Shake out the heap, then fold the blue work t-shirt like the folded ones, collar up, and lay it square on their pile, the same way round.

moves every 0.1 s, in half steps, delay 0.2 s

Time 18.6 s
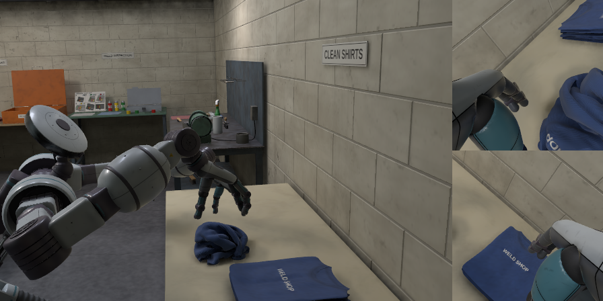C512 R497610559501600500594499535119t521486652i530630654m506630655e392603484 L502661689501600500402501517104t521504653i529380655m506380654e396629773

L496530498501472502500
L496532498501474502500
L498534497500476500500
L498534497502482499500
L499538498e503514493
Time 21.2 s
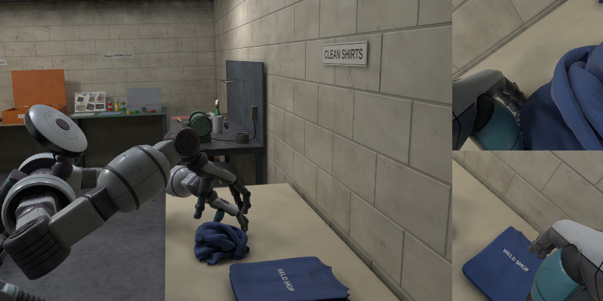C512 R497610559501600500594499535119t521486652i530630654m506630655e391603484 L501686688501600500401501487104t521504653i529380655m506380654e397642770

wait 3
L501508497t500496500i500502499m500504500
L501508494t500494500i500505499m500506500
L502506492t500491500i500508499m500509500
L501506490t501488500i500510500m500512500
L501506490t501487501i500511501m500513501
L501506490t501486501i500511501m500512501
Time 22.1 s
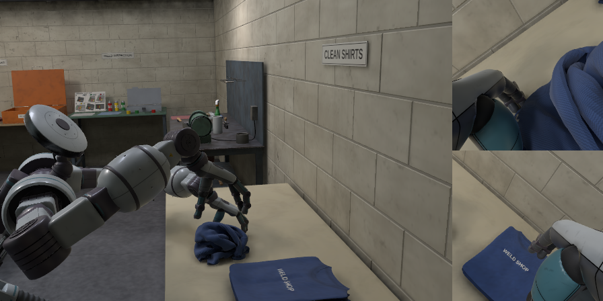C512 R497610559501600500594499535119t521486652i530630654m506630655e391603484 L502686687501600500401501487094t521500653i529387654m505385654e398642769

Lt501487500i500511500m500512500
Lt501489500i500511500m500512500
L502508499t501490500i501511500m500512500
L502506499t500490500i501512500m500511500
Lt500490500i500512500m500511500
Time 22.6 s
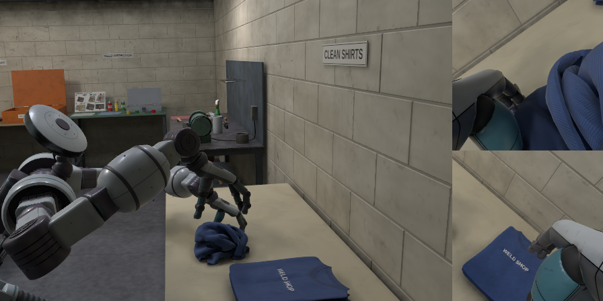C512 R497610559501600500594499535119t521486652i530630654m506630655e391603484 L502686685501600500401500487062t521485653i529402655m505404654e399642768

Lt500490500i500506500m500505500
Lt500489500i500506500m500505500
Lt500498500i500502500m501500500
L500506500t501487498i500511498m501506499
Lt503474493i499520494m501511497
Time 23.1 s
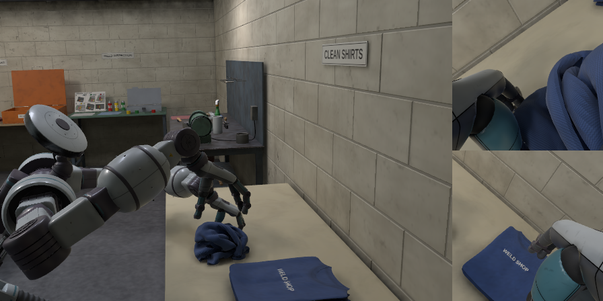C512 R497610559501600500594499535119t521486652i530630654m506630655e391603484 L502685685500600500401500487041t521476654i530413655m505415654e399642768

Lt504465489i499526492m500514496
Lt503473492m500511497
Lt500489497i500509498
L500502500t500496500i500505500m500502501
L500506500t499501501i501503500m500501501
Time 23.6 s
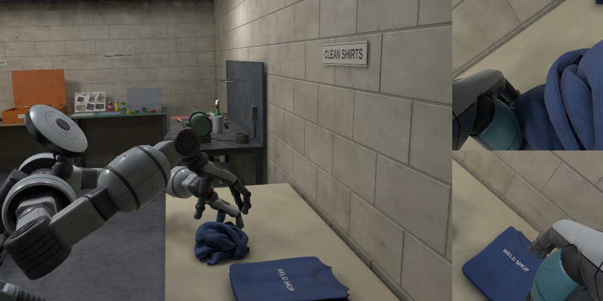C512 R497610559501600500594499535119t521486652i530630654m506630655e391603484 L502686685500600500401500487006t523454649i529429651m506428651e399642768

L500508500t499502501i501503500m500501501
Lt499502502i500502501
Lt499504502i500501501m500501501
L499508498t499495499i500506499m500504499
L500508500t501482494i500514495m500509497
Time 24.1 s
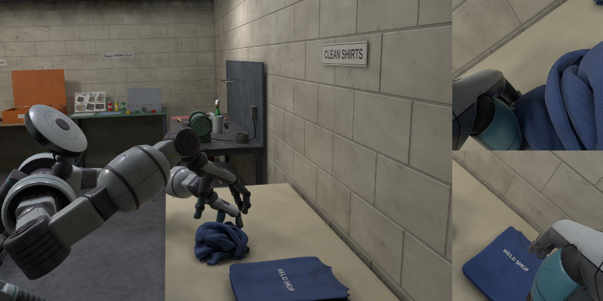C512 R497610559501600500594499535119t521486652i530630654m506630655e391603484 L502686685501600500401501487008t523457651i530430653m506428653e398642768

Lt502472489i499520492m500512495
L500506500i499520492
Lt502473489
Lt503472489i500520492m501509497
Li500521491m501510496
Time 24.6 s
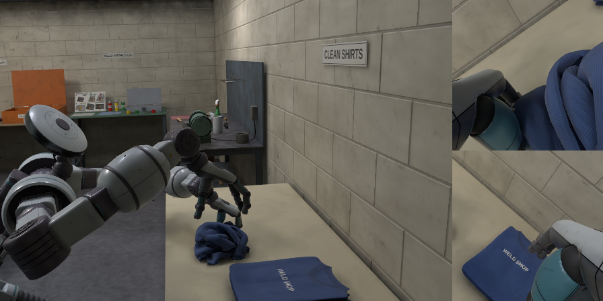C512 R497610559501600500594499535119t521486652i530630654m506630655e391603484 L502686685501600500401501487004t523456651i529432654m505433653e398642768

Lt503471488
Lt502470488i500522491m501511495
Lt502470488
L499506498t501469488
Lt501468487i489516493m501512495
hold
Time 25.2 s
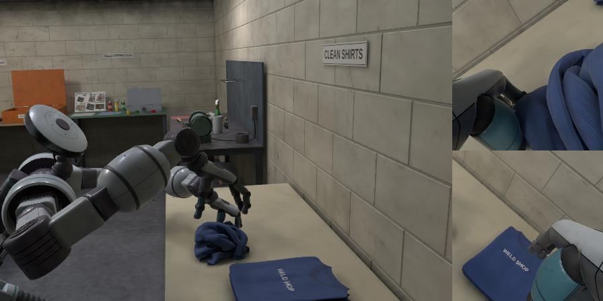C512 R497610559501600500594499535119t521486652i530630654m506630655e391603484 L502686685501600500401501486003t524458652i539436653m506433654e398642768

Li491518492
Lt504468487i498522490m501512495
Lt505467487
hold
Li504523490
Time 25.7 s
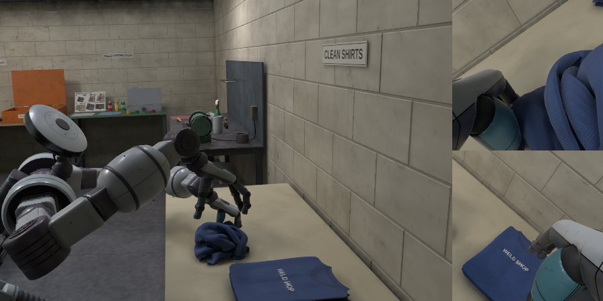C512 R497610559501600500594499535119t521486652i530630654m506630655e391603484 L502686685501600500401501487003t519457652i525433654m506435654e399642768

hold
hold
Lm500512494
hold
Lt505466486i500523489
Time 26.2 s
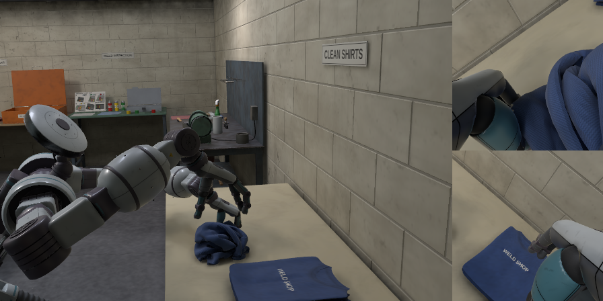C512 R497610559501600500594499535119t521486652i530630654m506630655e392603484 L502686685501600500401501487003t521458652i528434654m506435654e398642769

hold
L500500500i499524489
Li497523490
L499494498
L498484497t504465486m502512494
